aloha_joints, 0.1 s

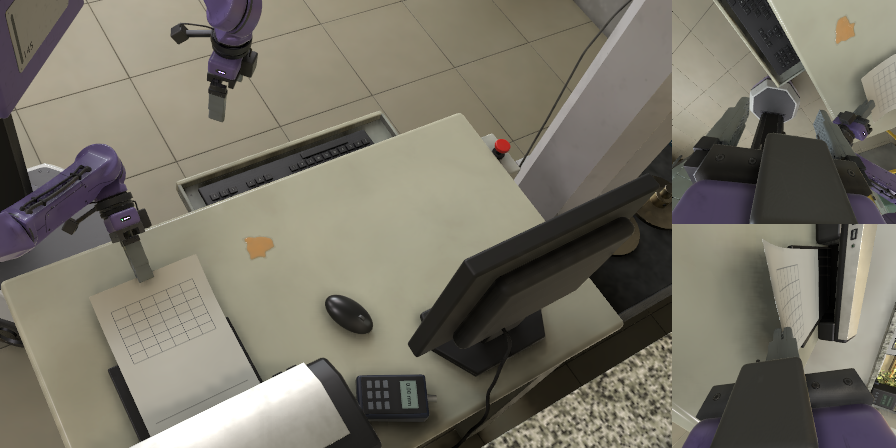R joints 69 61 72 132 -42 133 164, 443 -314 46, 63 -60 -50, 36 -35 87, 1. L joints 149 -10 35 82 12 -80 61, 489 -16 257, 0 0 -100, 0 -100 0, 94. Torso joints 723. Camera 729 -917 1325, 2 55 -84, 95 25 18
[2.601, -0.173, 0.604, 1.433, 0.207, -1.388, 1.072, 1.00, 1.211, 1.072, 1.264, 2.296, -0.735, 2.326, 2.857, 0.02, 0.723]

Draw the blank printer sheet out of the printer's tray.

[2.600, -0.172, 0.604, 1.433, 0.207, -1.388, 1.071, 1.00, 1.244, 0.887, 1.186, 2.311, -0.856, 2.506, 2.777, 0.00, 0.723]
